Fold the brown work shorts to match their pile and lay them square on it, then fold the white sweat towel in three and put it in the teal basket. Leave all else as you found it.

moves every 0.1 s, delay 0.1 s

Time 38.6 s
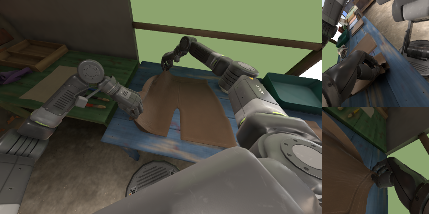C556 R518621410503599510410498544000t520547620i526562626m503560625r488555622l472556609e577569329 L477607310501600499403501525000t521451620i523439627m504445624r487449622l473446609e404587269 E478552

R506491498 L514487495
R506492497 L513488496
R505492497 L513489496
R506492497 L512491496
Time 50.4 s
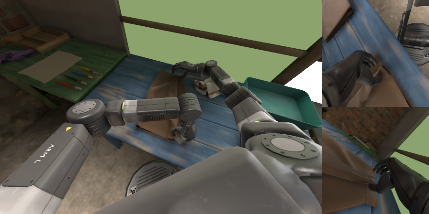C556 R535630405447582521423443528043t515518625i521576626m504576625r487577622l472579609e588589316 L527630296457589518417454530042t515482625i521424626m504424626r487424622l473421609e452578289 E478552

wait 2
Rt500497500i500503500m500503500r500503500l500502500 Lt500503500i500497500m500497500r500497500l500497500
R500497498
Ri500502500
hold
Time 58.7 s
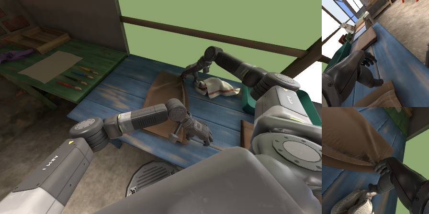C556 R555631391514599500407514535047t515516624i521578625m504578625r487578622l473580610e603570315 L550631289515599493408517534059t515490625i521416626m504416626r487416622l472413609e447593282 E478552

R502485498 L504487497
R501485498 L503486497
R500485498 L503486498
R500485498 L502487498
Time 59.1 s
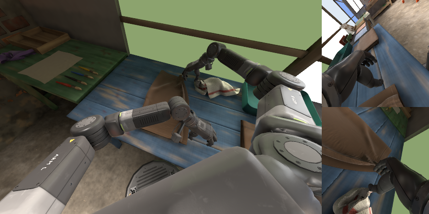C556 R557626391514599500407514535047t515516624i521578625m504578625r487578622l473580610e604568315 L552627288515599493408517534059t515490625i521416626m504416626r487416622l472413609e448591283 E478552

R500489499 L501491498
hold
hold
hold
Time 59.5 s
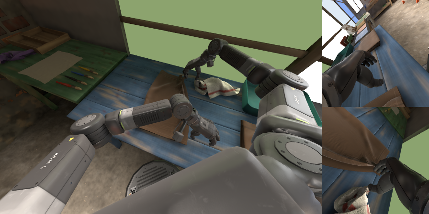C556 R557622390515599500407514535047t515516624i521578625m504578625r487578622l473580610e605567315 L553623288516599493408517534059t515490625i521416626m504416626r487416622l472413609e449590284 E478552

R497499501501502502500e501498500 L492495502
R494499504501505504500 L485491505e487488506
R492499506501507506500 L480488507e482481508
R490499506502508507500 L479488507e482482506
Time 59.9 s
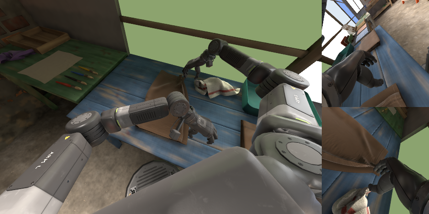C556 R555622392510600500409509540047t515516624i521578625m504578625r487578622l473580610e605567315 L548621290515599493408517534059t515490625i521416626m504416626r487416622l472413609e444586285 E478552

R491499506502509507500 L477489508e480484504
R491500506502509508500 L475490509e478483504
R490501507503510509500 L472493510e477488501
R489502508503511510500 L469495511e476494497
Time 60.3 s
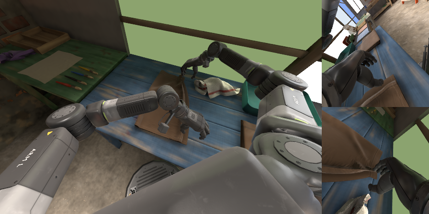C556 R551623395500600502413499550047t515516624i521578625m504578625r487578622l473580610e605568314 L540617293516599493408517534059t515490625i521416626m504416626r487416622l472413609e438581286 E478552

R489502508503512510500 L466496512
R488503508503512510500 L464496512
R487505508502508507500 L462497512
R486507509 L461498512
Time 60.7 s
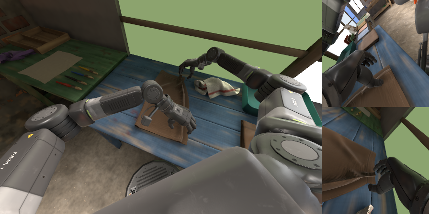C556 R547624399488599507423486563047t515516624i521578625m504578625r487578622l473580610e606570313 L526616298516599493408517534059t515490625i521416626m504416626r487416622l472413609e427580284 E478552

R486510508501501501500 L461498511
R487511507 L461497511
R492511505 L463498509
R496510503 L465498508
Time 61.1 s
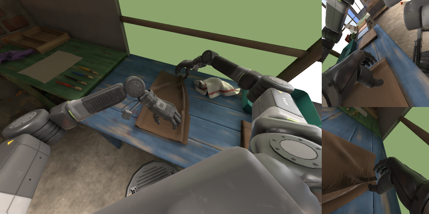C556 R541629403486599508425484564047t515516624i521578625m504578625r487578622l473580610e601574316 L509615304516598493408517534059t515490625i521416626m504416626r487416622l472413609e414580279 E478552

R498509500500500500500 L467498508
R499508499 L469498508
R500507499 L471499506
R500506499 L474499505
